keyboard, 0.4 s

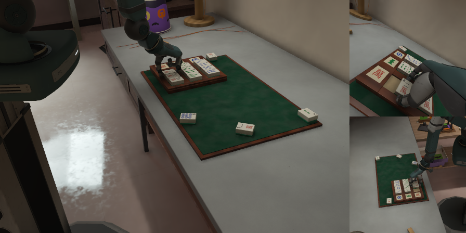R -47 497 1097, -9 97 24, 94 0 35, 29, tips 16 16 124, 15 76 126, 7 45 63. Base. Camera 1412, -3 53 85, 100 6 0

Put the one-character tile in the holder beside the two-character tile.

> d12 r32 s20 k7 q6 l1 z5 thumb 0 -1 0 index 0 3 0 middle 0 -1 9
